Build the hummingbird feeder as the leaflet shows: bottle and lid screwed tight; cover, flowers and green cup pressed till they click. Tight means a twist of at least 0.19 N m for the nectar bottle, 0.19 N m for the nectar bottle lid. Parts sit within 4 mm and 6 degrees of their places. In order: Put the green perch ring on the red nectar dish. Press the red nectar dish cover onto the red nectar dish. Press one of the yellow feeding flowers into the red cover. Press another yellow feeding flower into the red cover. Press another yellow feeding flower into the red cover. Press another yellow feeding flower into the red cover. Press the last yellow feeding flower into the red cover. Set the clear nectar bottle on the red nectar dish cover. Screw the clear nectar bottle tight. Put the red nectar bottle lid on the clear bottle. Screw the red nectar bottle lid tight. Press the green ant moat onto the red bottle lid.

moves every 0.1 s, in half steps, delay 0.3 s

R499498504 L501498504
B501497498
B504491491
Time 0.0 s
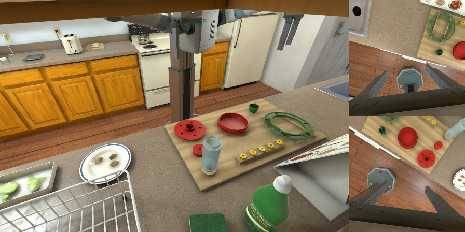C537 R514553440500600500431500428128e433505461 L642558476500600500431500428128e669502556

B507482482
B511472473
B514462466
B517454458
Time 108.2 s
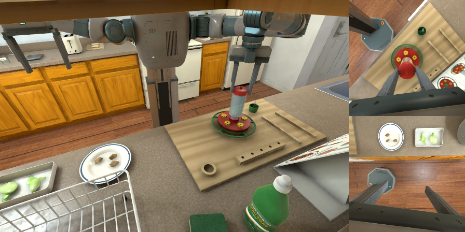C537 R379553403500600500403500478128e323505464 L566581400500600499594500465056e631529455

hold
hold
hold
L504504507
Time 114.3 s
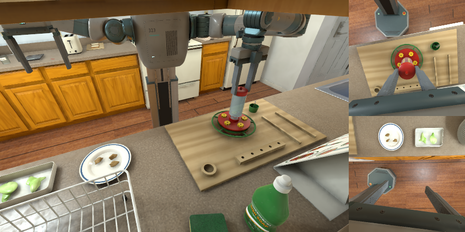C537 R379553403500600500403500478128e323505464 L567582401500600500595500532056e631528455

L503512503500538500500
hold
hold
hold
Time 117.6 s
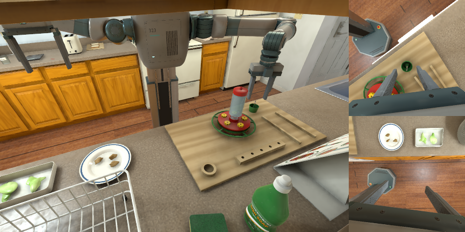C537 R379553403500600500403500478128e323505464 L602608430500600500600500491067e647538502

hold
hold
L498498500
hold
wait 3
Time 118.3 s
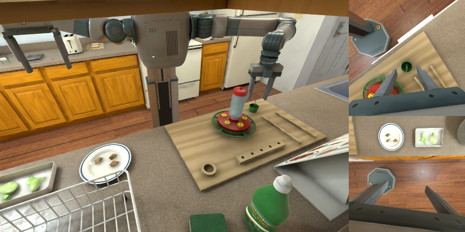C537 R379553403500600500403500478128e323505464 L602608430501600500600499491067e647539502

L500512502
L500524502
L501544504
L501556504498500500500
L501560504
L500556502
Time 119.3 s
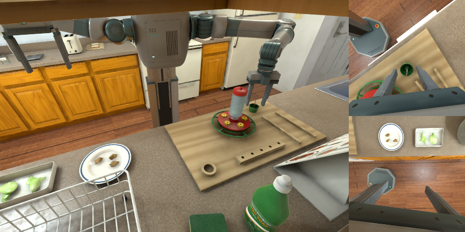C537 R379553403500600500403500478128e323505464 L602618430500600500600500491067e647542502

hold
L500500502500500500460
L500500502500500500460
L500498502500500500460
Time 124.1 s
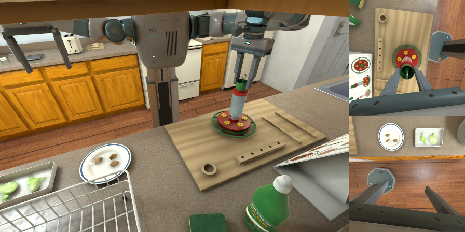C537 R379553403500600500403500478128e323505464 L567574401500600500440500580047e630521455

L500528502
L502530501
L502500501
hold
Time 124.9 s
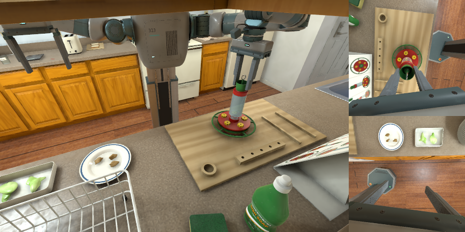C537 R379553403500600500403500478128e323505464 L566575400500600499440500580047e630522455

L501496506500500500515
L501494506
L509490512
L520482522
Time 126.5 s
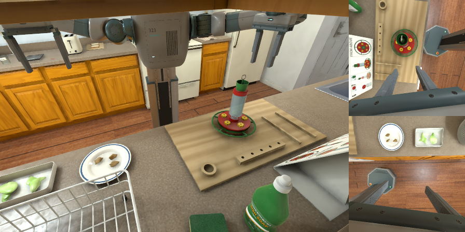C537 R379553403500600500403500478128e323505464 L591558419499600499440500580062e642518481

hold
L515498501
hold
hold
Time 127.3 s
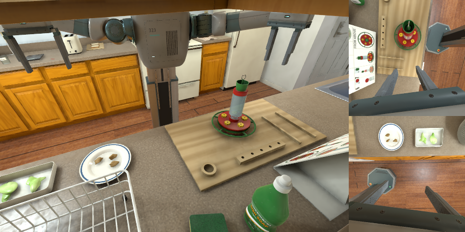C537 R379553403500600500403500478128e323505464 L603557418500600500440500580062e644520487

hold
hold
hold
hold
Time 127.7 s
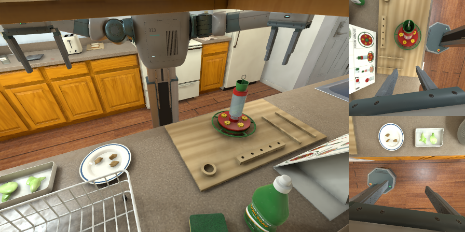C537 R379553403500600500403500478128e323505464 L603557418500600500440500580062e644520487

hold
hold
hold
hold
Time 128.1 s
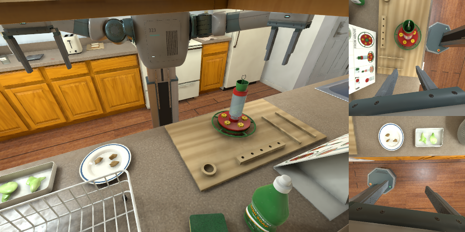C537 R379553403500600500403500478128e323505464 L603557418500600500440500580062e644520487

done
